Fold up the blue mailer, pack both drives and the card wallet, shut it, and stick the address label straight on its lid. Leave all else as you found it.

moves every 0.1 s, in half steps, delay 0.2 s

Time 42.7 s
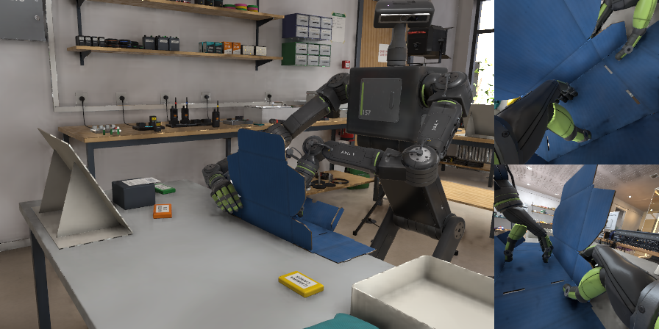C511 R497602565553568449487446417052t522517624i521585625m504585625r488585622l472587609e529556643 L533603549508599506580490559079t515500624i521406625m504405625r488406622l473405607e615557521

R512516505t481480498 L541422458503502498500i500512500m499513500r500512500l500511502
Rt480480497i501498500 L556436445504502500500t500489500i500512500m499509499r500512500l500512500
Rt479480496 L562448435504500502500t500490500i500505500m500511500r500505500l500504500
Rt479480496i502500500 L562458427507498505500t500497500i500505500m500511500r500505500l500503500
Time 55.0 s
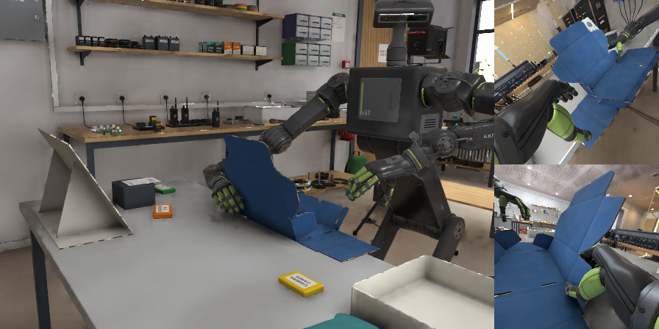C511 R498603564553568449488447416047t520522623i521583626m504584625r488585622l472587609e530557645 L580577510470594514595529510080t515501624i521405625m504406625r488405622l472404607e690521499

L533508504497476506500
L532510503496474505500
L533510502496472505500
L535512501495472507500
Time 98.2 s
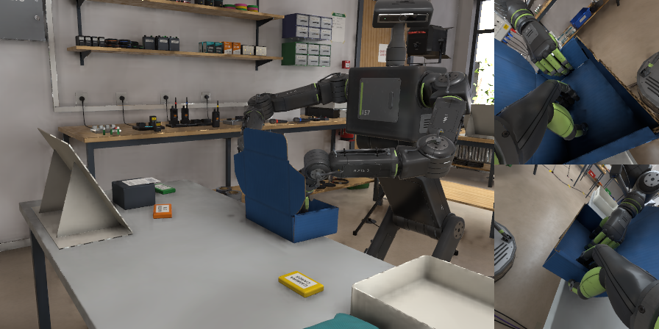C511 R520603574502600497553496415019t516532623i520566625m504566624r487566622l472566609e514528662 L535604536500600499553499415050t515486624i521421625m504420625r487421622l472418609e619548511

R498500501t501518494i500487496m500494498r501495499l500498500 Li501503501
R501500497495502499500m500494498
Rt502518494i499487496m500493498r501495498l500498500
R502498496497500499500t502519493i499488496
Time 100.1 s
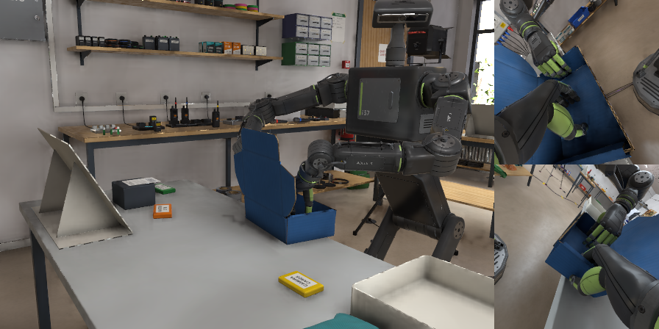C511 R520603574508599487552485416003t517541622i521559625m504558624r488558621l472559608e516533667 L539597537502600497553496415050t515486624i521422626m504419626r487421622l472418609e623545507

R486500492 L563438482503488501500i500505500e564472463
R468500481500498500500i503476490m501489495 L579460452502478503500m500505500r500505500l500504500
R450500469500496500500e500504452 L587470439502472503500t500496500i500504500m500505500r500505500l500504500
R437500462500496500500i502474488 L589472438505470504500i500505500m500505500r500505500l500505500
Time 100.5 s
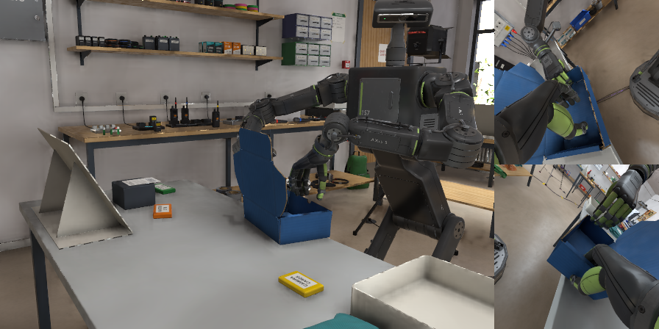C511 R519603574508599487552485416002t516541622i517559625m504558624r488556620l472559608e516533666 L549580537501600496556496417043t515483624i521426625m504424625r487424622l473421609e632539500

R429500460498496501500 L587476439505468504500t500497500m500505500r500505500
R432502463498494501500 L585478440503466505500t500497500i500504500m500505500r500505500l500505500
R444502470 L583480441503464505500t500497500i500504500m500505500r500505500l500505500
R458502478499498503500t500524489i500481492m501492496r500498499 L580482443503464505500t500497500i500504500m500505500r500505500l500505500
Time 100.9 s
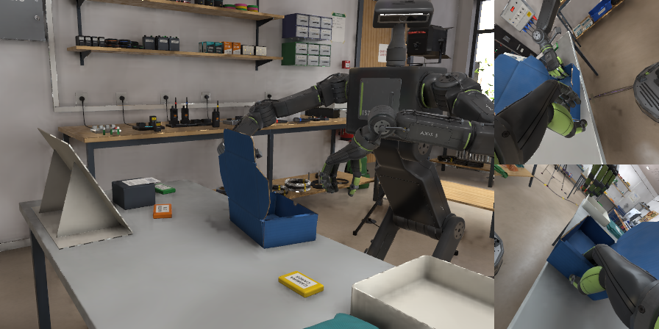C511 R506603566509599488555485418002t517541622i520559625m503557624r488556620l472559608e517535653 L568574523498600499573501432034t515479624i521431625m504430625r487430622l473426609e659534494

R476502491t500508497i500493498m501497499r500499500 L576486447503464505500t500497500i500504500m500505500r500505500l500505500
Rt500499500i499501500m500501500r500501500l500501500 L572488449503464505500t500496500i500505500m500505500r500505500l500505500
Rt499497500i499503500m500503500r500503500l500504500 L570488453503464505500t500496500i500505500m500505500r500505500l500505500
R497498502500500500500t499496500i499505500m499505500r500505500l500506500 L565488453501464506500t500496500i500505500m500505500r500505500l500505500
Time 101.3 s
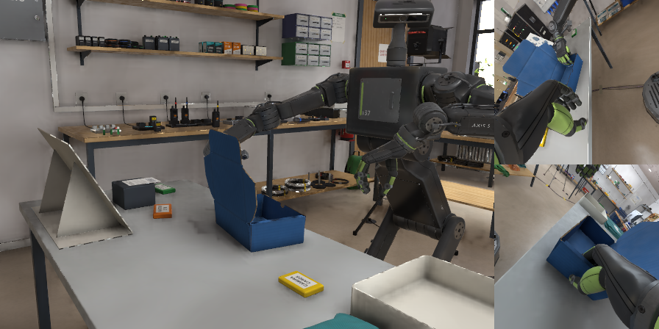C511 R497602561509599488558485420003t518540623i521559625m503557624r488556620l472559608e519536640 L586571509493600499589506455025t515476624i521435625m504436625r487436622l473432609e684522497

R500474500505500504500t498488501i500508500m500510501r500510501l500509501 L562490455503462505500t500496500i500505500m500505500r500505500l500505500
R502446496512500509500t498488501i501507500m500508501e484452509 L561490458503462505500t500496500i500505500m500505500r500505500l500505500
R502434499516500512500t498492501i501502500m501504501 L562488460501464506500t500496500i500505500m500505500r500505500l500506500
R502436499516500512500t499504501i501494500m501496500r499496501l500495500 L560488461501464506500t500496500i500505500m500505500r500505500l500505500e538446543
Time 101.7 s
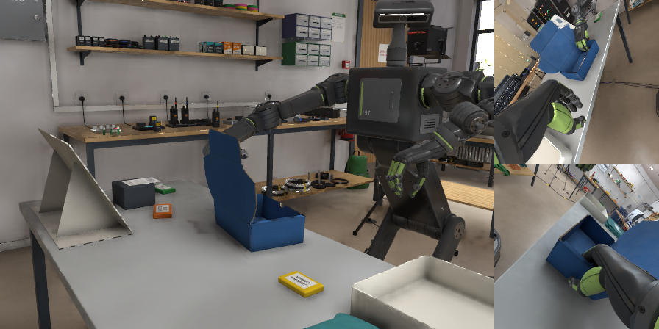C511 R497601561508599490558487419015t517535623i520565626m503564624r488562621l472565609e519534640 L600568498489599499598511481014t515471624i521441625m504442625r487443622l473439609e701505504

R503452501t499505501i500494500r499496500 L558488460503464505500t500496500i500505500m500504500l500505500
R501466502502500503500t500505500i500494500m500495500r500495500l500495500 L553486463503466505500t499496500
R499474503t500505500i500494500m500495500r500494500l500494500 L532490479502478503500t499496500
R499476503t500505500i500494500m500495500l500495500 Lt500495500
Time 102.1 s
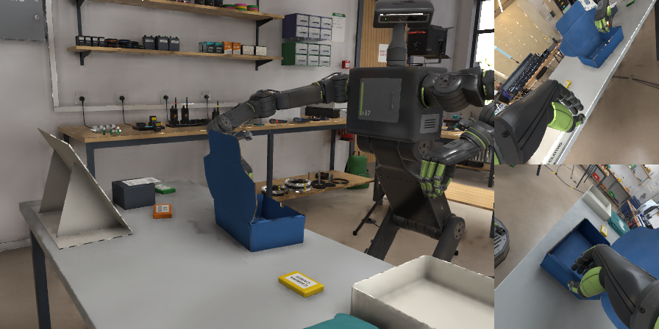C511 R497588560500600500558500419018t515531625i521564626m504565625r487564622l472565609e515524641 L613566489485599497598516509003t516466624i521447626m504448625r487449622l473445609e710492514

R501486502i500493500m500495500r500495500l500494500 Lt500495500
R501494502t500505500i500493500m500495500r500494500l500494500 Lt500495500
Rt500505500i500493499m500495500r500494500l500495500 L501498502t500499500i500501500m500501500
Rt500505500i500495499m500495500r500495500 Lt501489496i499507497m500503498
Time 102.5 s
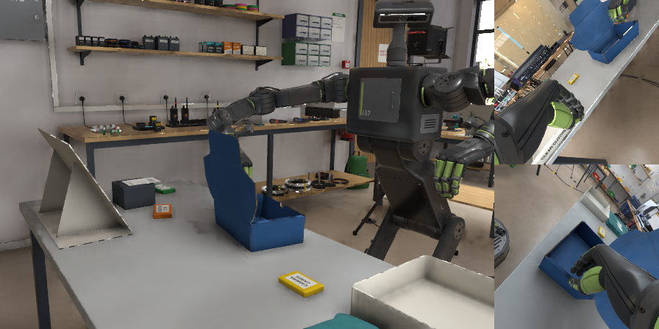C511 R497584560499600500558501419007t515536625i521557626m504559625r487558622l472558609e515521642 L617565486483599497597517518000t515461624i521449626m504449625r487449622l473447609e711489517

R499508503t500504500m500495500 Lt503474488i498515493m500507496
R499518503t501511496i499493498m500498499 Lt504470485i498517492m501508496
R501524502t503526488i499486494m501494497 Lt504480491i500513495m501505498
R501524502t504530485i498483492m501494496 Lt503490496i502508497m500502499
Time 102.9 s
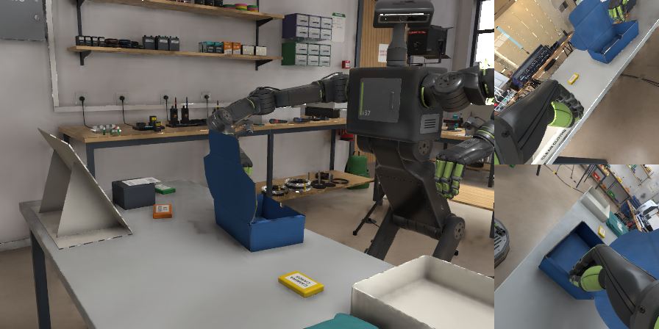C511 R497585560499600500558501419000t515540625i521552626m504553625r487551622l472553609e515522642 L617565486483599497597517518000t514457623i520449625m504451624r487449622l473447609e712489517

R500528504t503520491i498488494m500497498 Lt501500499i500503499m499500500
R501536509t501510496i497493498m500499500r500496500l500497500 Lt500502500i499501499
R501538509t501506498i497495499m500500501l500496500
R498538508t503508498m500499500r500501500l501500500
